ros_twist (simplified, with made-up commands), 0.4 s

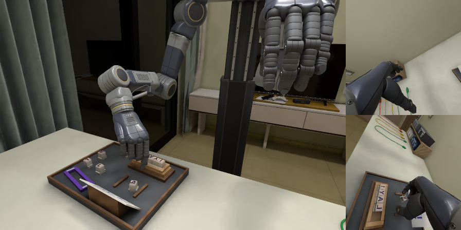R 485 -245 85, 0 0 -100, 61 79 0, 22, tips 15 21 124, 15 73 126, 6 43 74, -10 40 66, -22 39 59. L 583 35 354, 0 0 -100, -100 0 0, 96, tips 15 12 123, 21 -106 124, 4 -106 125, -13 -107 122, -28 -104 102. Base. Camera 910 -12 395, -90 -28 -34, -31 95 2

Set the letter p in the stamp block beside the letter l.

right_twist: {linear: {x: 0.035, y: 0.005, z: -0.012}, angular: {x: -0.01, y: 0.01, z: 0.69}}
right_gripper: {position: 0.022}
right_thumb: {thumb_x: 0.000, thumb_y: 0.000, thumb_z: 0.000}
right_index: {index_x: 0.000, index_y: 0.000, index_z: 0.000}
right_middle: {middle_x: 0.000, middle_y: 0.000, middle_z: 0.000}
right_ring: {ring_x: 0.000, ring_y: 0.000, ring_z: 0.000}
right_little: {little_x: 0.000, little_y: 0.000, little_z: 0.000}
left_twist: {linear: {x: 0.000, y: -0.001, z: 0.000}, angular: {x: 0.00, y: 0.00, z: 0.00}}
left_gripper: {position: 0.096}
left_thumb: {thumb_x: 0.000, thumb_y: 0.000, thumb_z: 0.000}
left_index: {index_x: 0.000, index_y: 0.000, index_z: 0.000}
left_middle: {middle_x: 0.000, middle_y: 0.000, middle_z: 0.000}
left_ring: {ring_x: 0.000, ring_y: 0.000, ring_z: 0.000}
left_little: {little_x: 0.000, little_y: 0.000, little_z: 0.000}
cmd_vel: {linear: {x: 0.000, y: 0.000}, angular: {z: 0.000}}
